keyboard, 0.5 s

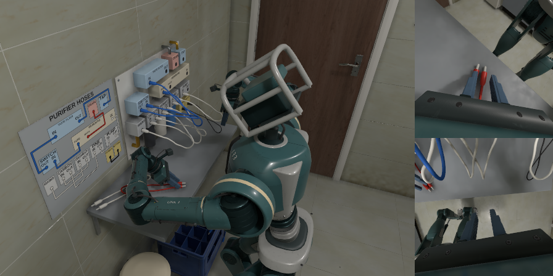R 84 711 1202, -16 99 6, 26 -1 97, 28. L -121 894 987, 62 77 12, 19 0 -98, 28. Base. Camera 1763, 1 56 83, 100 -1 0

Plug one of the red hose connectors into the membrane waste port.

L> a23 f3 s10
